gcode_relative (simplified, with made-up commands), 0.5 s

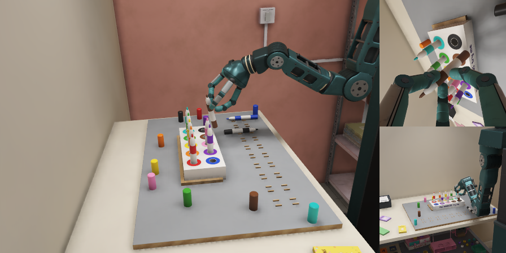R 548 -192 158, 66 -7 -74, -32 87 -37, 19, tips 0 -14 152, 19 11 152, -15 9 154. Camera 947 638 498, -32 -85 -41, -93 38 -6

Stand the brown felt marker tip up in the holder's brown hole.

G91 G1 X20.8 Y13.1 Z-4.7 A1.0 B-11.2 C1.2 S3.9
